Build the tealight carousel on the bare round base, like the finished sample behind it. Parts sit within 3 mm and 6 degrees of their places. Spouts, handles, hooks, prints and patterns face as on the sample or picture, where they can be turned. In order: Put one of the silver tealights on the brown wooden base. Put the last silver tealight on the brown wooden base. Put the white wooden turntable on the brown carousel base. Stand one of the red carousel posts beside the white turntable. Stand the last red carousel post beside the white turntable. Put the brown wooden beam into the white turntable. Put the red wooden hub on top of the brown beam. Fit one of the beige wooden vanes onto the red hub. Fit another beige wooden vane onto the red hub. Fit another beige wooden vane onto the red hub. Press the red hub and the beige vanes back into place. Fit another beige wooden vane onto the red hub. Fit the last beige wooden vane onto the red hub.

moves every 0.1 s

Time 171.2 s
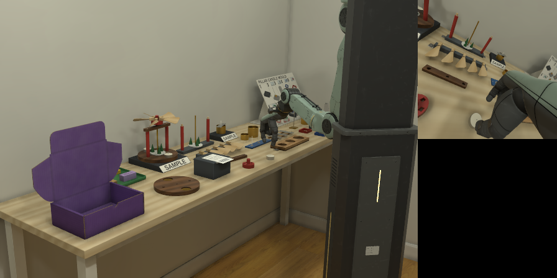C516 R571662821499600499452500588031t520521649i519591650m508552590r487548580e623618719

R515521504501499499500
R507514501
R501507500
R500502500500500500500
hold
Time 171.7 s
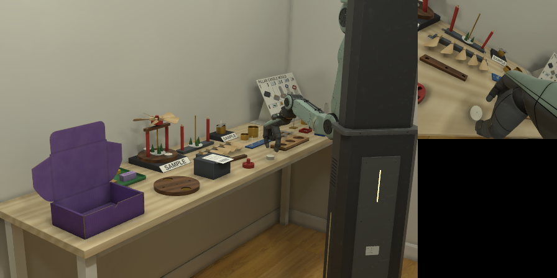C516 R575669823500600500451500587031t520521649i519591650m508552590r487548580e624618718

hold
R499504501
R497510501
R496517501
R496522500
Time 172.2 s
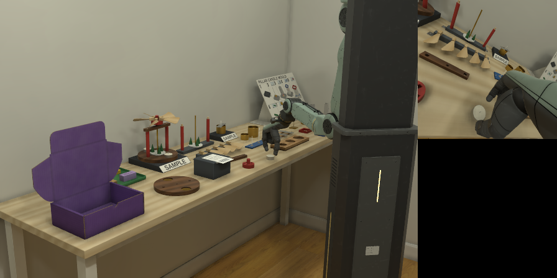C516 R574675823500600500452500587031t520521649i519591650m508552590r487548580e624618719

R498519500
R499512500
R500506500
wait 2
Rt499502500i500498500
Rt500505500i501495500
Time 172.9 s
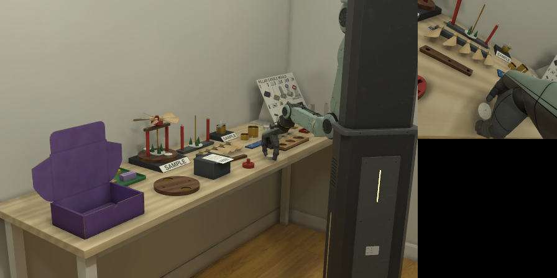C516 R573680823500600500451500587031t520521649i519591650m508552590r487548580e624618719

hold
Rt500504500i500495500
Rt500504500i500495500
Ri500495500
Rt500504500i500495500
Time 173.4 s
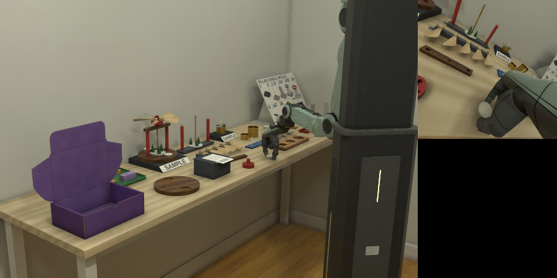C516 R573680823500600500452500587021t520528649i520584650m508552590r487548580e624618719

Rt500504500i501495500
Rt500501500i500498500
Rt500504499i500495499m500500498r500500498
R500499499t500506498i500493498m500500496r500500496
R500495499t500508498i501492498
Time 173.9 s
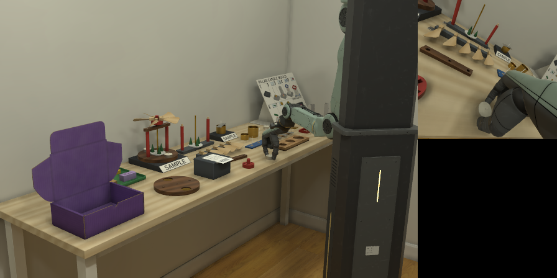C516 R573679823500600500452500587019t520529649i520582650m508552588r487548578e624618719

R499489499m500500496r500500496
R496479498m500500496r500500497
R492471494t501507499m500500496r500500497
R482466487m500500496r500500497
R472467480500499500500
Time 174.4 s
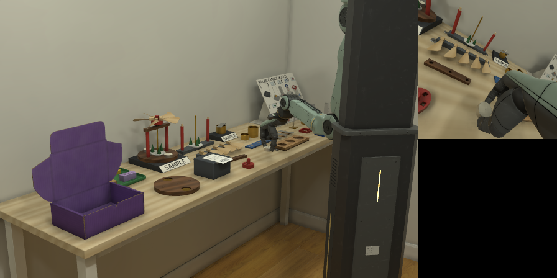C516 R569667820500600500452500587018t519529648i520581650m508552581r487548573e623618718

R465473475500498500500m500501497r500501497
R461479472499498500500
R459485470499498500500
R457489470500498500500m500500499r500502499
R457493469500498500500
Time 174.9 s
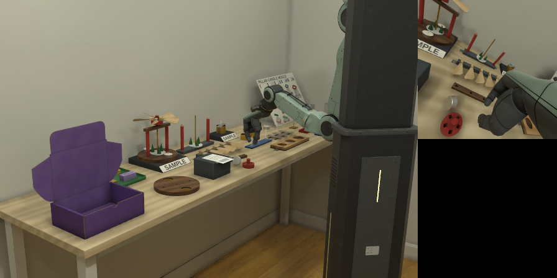C516 R548656804500600501449500586010t520535647i521575649m508553578r487550570e620618715

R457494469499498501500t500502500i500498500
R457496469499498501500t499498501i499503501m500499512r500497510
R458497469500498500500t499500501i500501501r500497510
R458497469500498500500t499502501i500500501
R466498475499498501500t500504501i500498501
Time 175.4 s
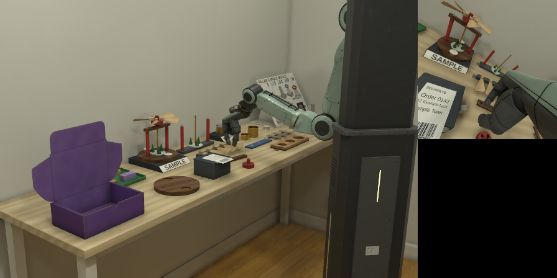C516 R524654787501600501446500584009t520535648i521576650m508552589r487548579e612617715

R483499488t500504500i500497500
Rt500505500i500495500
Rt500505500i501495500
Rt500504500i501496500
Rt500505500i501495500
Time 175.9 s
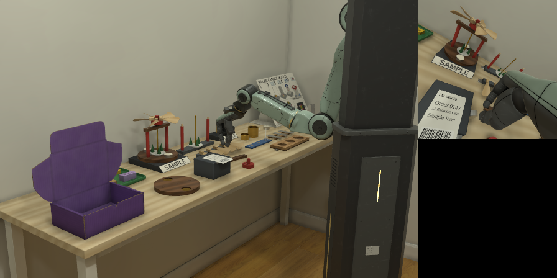C516 R519653784500600500445500584000t520542649i522570650m508552590r487548579e610617715

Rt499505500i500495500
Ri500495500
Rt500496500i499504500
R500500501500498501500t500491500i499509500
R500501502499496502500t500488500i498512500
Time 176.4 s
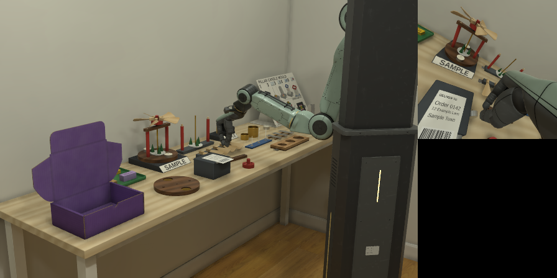C516 R519653784499600500444500583000t519543649i521570650m508552590r487548579e610617715

R501503505498494503500t500489500i499511500
R501505507497491503500
R501505508496488504500
R500505509495487505500
R501506509495487505500
